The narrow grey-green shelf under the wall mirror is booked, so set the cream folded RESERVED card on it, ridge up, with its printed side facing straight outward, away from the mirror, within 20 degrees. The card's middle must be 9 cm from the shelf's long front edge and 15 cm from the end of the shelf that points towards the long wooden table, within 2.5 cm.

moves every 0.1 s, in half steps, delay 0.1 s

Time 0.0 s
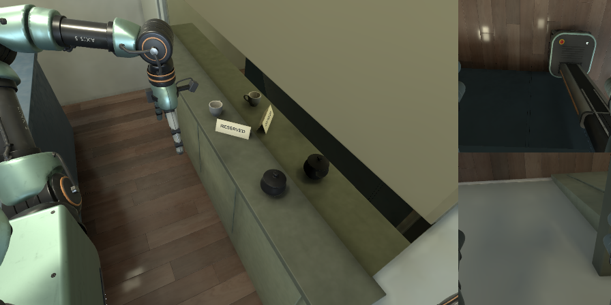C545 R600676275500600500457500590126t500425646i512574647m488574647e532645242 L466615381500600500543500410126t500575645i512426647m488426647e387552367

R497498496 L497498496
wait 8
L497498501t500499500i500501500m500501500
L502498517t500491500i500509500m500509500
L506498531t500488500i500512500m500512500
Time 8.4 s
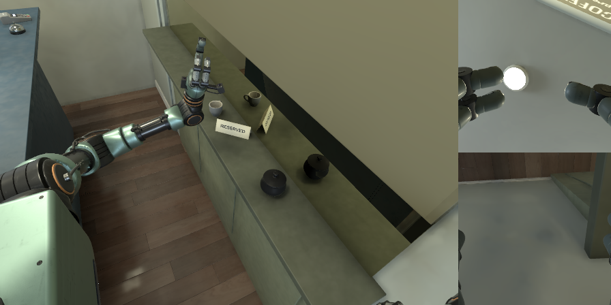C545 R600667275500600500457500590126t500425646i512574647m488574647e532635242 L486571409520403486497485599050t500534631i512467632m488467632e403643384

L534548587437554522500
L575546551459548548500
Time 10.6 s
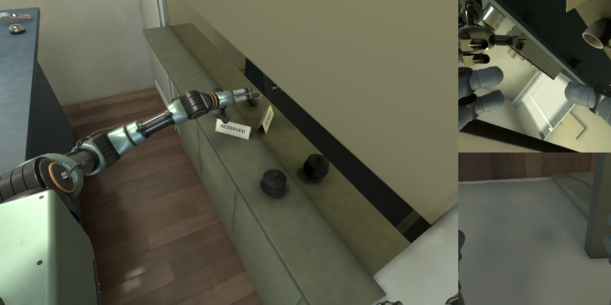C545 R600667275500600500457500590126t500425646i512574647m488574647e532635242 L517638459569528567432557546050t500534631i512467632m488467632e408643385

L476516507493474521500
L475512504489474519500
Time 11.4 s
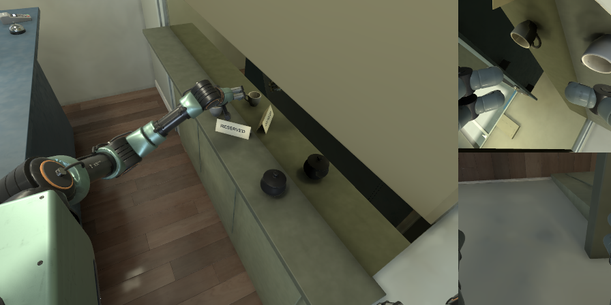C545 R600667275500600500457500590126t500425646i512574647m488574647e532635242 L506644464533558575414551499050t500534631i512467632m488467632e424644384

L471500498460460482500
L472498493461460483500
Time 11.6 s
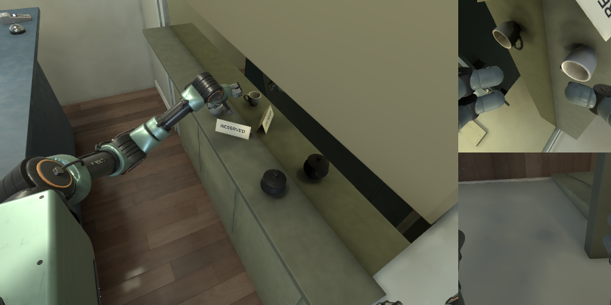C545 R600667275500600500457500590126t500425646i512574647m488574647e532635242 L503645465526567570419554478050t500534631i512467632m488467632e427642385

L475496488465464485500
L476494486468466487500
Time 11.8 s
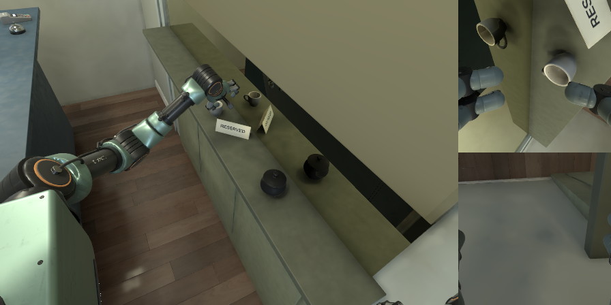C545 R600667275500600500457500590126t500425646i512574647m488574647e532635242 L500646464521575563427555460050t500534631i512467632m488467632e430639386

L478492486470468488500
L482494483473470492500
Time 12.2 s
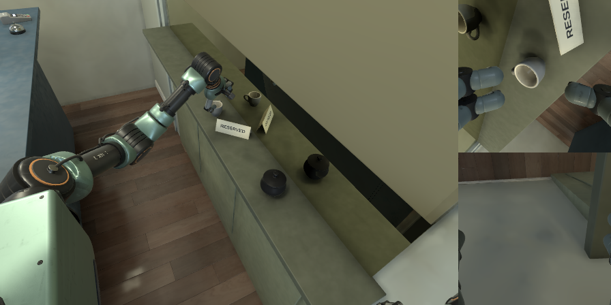C545 R600667275500600500457500590126t500425646i512574647m488574647e532635242 L495645462515585550444549433050t500534631i512467632m488467632e433635388

L486490481479478493500
L487490482482480495500
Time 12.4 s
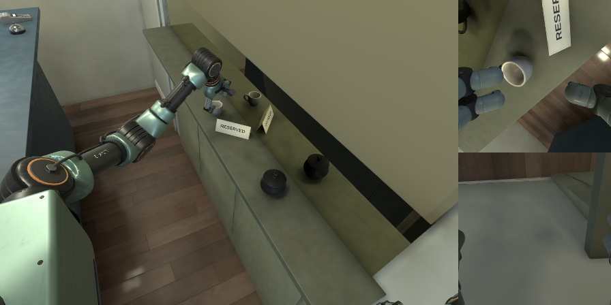C545 R600667275500600500457500590126t500425646i512574647m488574647e532635242 L494645460513589543452544424050t500534631i512467632m488467632e434633389

L486490483483482497500
L491490483485486498500
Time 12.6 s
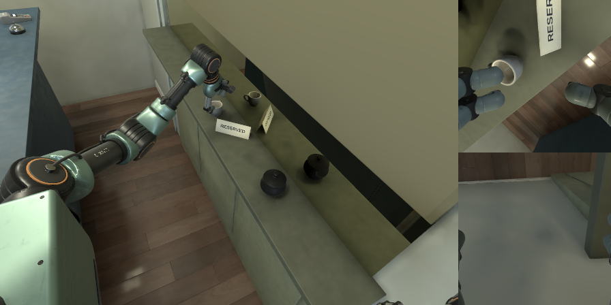C545 R600667275500600500457500590126t500425646i512574647m488574647e532635242 L493644458512592538458540418050t500534631i512467632m488467632e435631389

L493492484488488498500
L493492487492490498500
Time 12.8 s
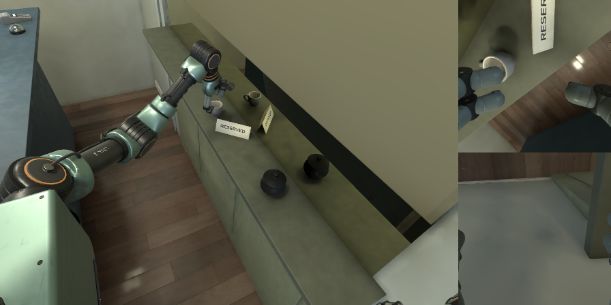C545 R600667275500600500457500590126t500425646i512574647m488574647e532635242 L492643457511594533463535414050t500534631i512467632m488467632e436630389

L494492490494492499500
L495494493496496500500
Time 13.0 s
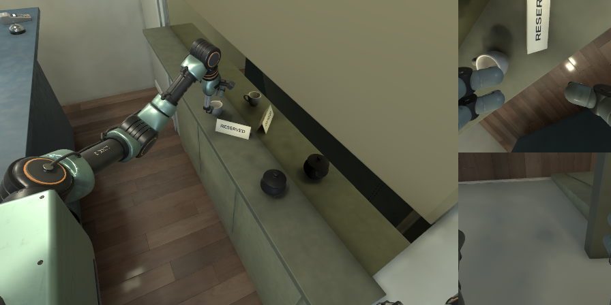C545 R600667275500600500457500590126t500425646i512574647m488574647e532635242 L491643456510595531467532411050t500534631i512467632m488467632e437629390

L497496494
L498496495498498499500
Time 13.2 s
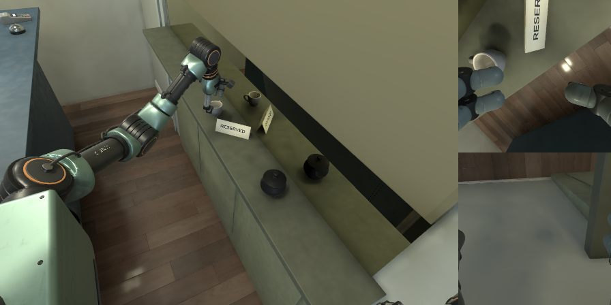C545 R600667275500600500457500590126t500425646i512574647m488574647e532635242 L491643455510595529468531410050t500534631i512467632m488467632e437629390

hold
L497498496500500500500
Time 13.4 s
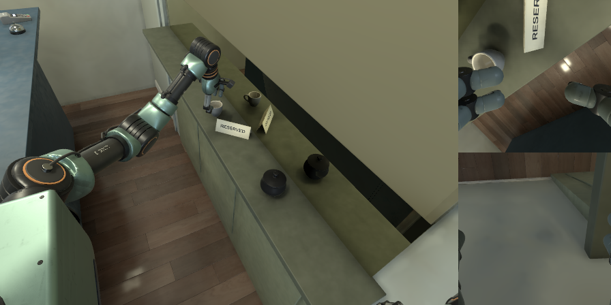C545 R600667275500600500457500590126t500425646i512574647m488574647e532635242 L491643455510595529469530410050t500534631i512467632m488467632e437628390

L497498496
L501500498
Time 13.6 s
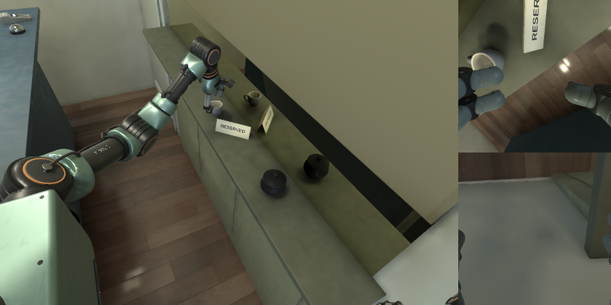C545 R600667275500600500457500590126t500425646i512574647m488574647e532635242 L491643455510595528469530410050t500534631i512467632m488467632e437628390

L521516507
L545536518
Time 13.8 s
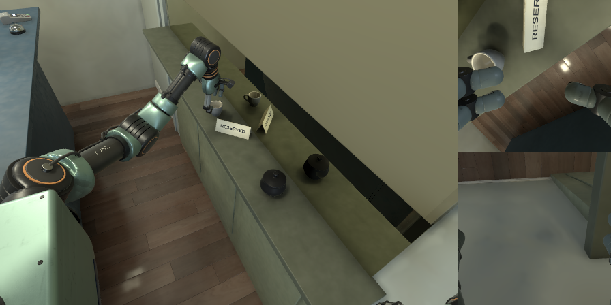C545 R600667275500600500457500590126t500425646i512574647m488574647e532635242 L491643455510595529469530410050t500534631i512467632m488467632e437628390

L563552526
L569554529
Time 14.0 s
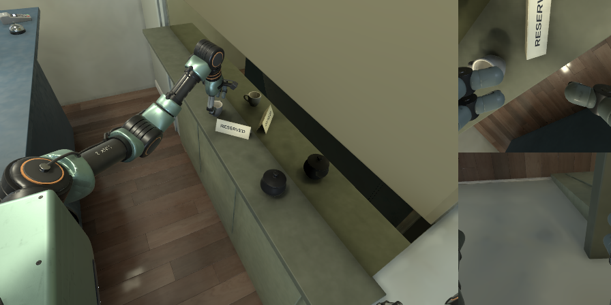C545 R600667275500600500457500590126t500425646i512574647m488574647e532635242 L495647457510595528469530410050t500534631i512467632m488467632e442628388

L562548525
L545534518
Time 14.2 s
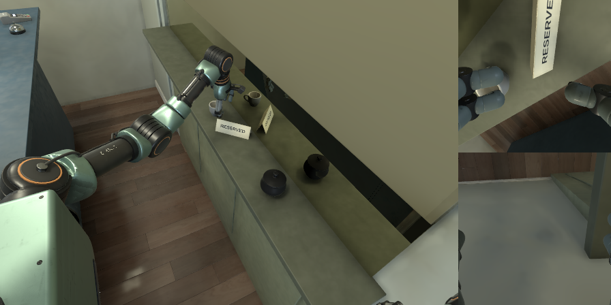C545 R600667275500600500457500590126t500425646i512574647m488574647e532635242 L503653461510596528469529410050t500534631i512467632m488467632e449625386

L523516508
hold
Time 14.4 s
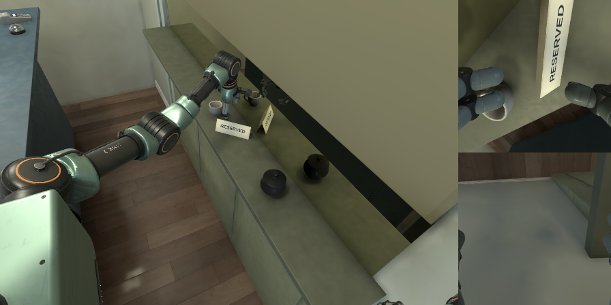C545 R601667275500600500457500590126t500425646i512574647m488574647e532635242 L508657463510596528469529410050t500534631i512467632m488467632e455621385

hold
L496498495
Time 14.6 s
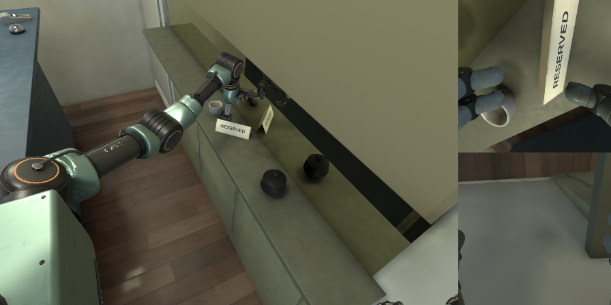C545 R600667275500600500457500590126t500425646i512574647m488574647e532636242 L509658464510595528469530410050t500534631i512467632m488467632e456619385

L497504496
L499536497
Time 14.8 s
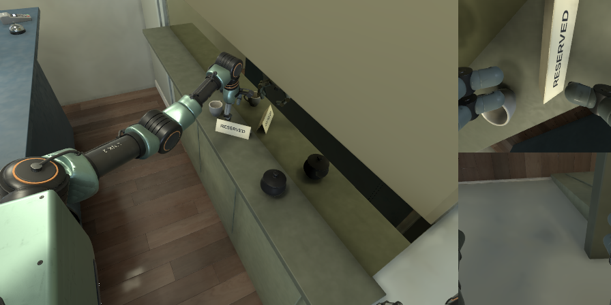C545 R600667275500600500457500590126t500425646i512574647m488574647e532636242 L509657464510595528469530410050t500534631i512467632m488467632e456620385

L499570497
L497594498503500499500
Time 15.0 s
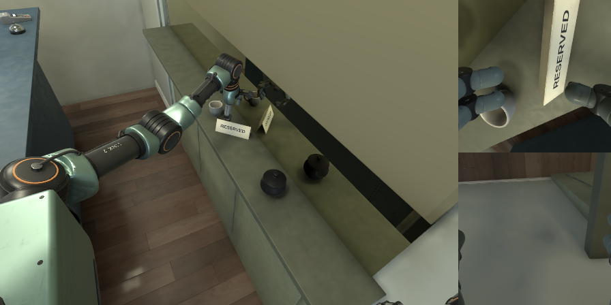C545 R600667275500600500457500590126t500425646i512574647m488574647e532635242 L509660464510595529469530410050t500534631i512467632m488467632e455621385

L497594498
L497580498
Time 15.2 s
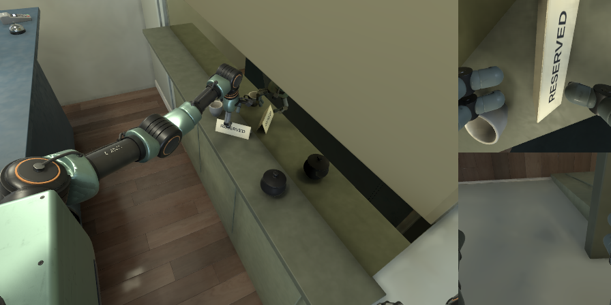C545 R600667275500600500457500590126t500425646i512574647m488574647e532635242 L509670464510595529469531410050t500534631i512467632m488467632e455624384

L497554494
L491530479492500502500
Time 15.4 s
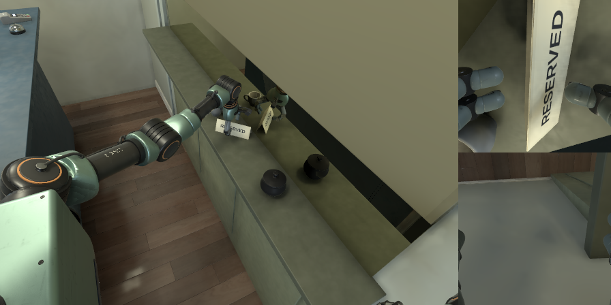C545 R600667275500600500457500590126t500425646i512574647m488574647e532635242 L509679465510595529469531410050t500534631i512467632m488467632e455626383

L485512462485500506500
L482502454481500505500
